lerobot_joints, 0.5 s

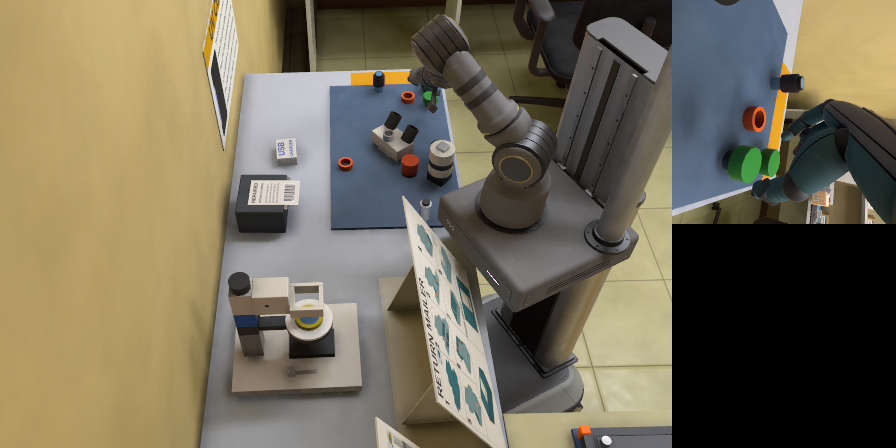R joints 55 45 -47 119 -29 -25 9, -35 -481 77, -53 -23 -82, 40 -92 0, 35, tips 13 6 104, 13 72 105, 5 36 62. Torso joints 574. Base. Camera 792 702 1225, -27 -59 -76, -89 45 -3
{"j1.pos": 55.0, "j2.pos": 45.4, "j3.pos": -47.0, "j4.pos": 118.6, "j5.pos": -29.2, "j6.pos": -25.3, "j7.pos": 8.9, "grip.pos": 44, "thumb_x.pos": 12.5, "thumb_y.pos": 6.3, "thumb_z.pos": 104.3, "index_x.pos": 12.7, "index_y.pos": 72.0, "index_z.pos": 105.0, "middle_x.pos": 5.1, "middle_y.pos": 36.5, "middle_z.pos": 62.4, "t1.pos": 574.1, "forward.pos": 0.0, "left.pos": 0.0, "turn_left.pos": 0.0}

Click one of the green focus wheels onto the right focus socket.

{"j1.pos": 55.9, "j2.pos": 47.3, "j3.pos": -46.7, "j4.pos": 118.2, "j5.pos": -28.3, "j6.pos": -26.8, "j7.pos": 8.8, "grip.pos": 44, "thumb_x.pos": 12.6, "thumb_y.pos": 6.1, "thumb_z.pos": 104.2, "index_x.pos": 12.6, "index_y.pos": 72.3, "index_z.pos": 104.7, "middle_x.pos": 5.1, "middle_y.pos": 36.5, "middle_z.pos": 62.5, "t1.pos": 574.1, "forward.pos": 0.0, "left.pos": -0.1, "turn_left.pos": 0.0}
